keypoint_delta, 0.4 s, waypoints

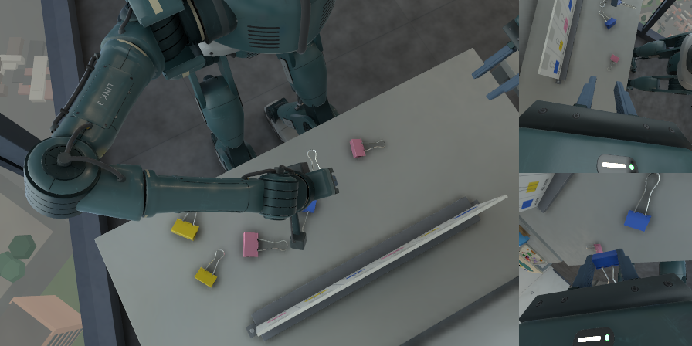R 123 860 190, 44 86 27, -86 49 -16, 40. L 396 716 338, -48 84 -26, -47 1 88, 33. Base. Camera 1003, 1 97 24, 100 -1 0

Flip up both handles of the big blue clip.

R515473518491502489563455532 L416514456480483488480483488 B500500500
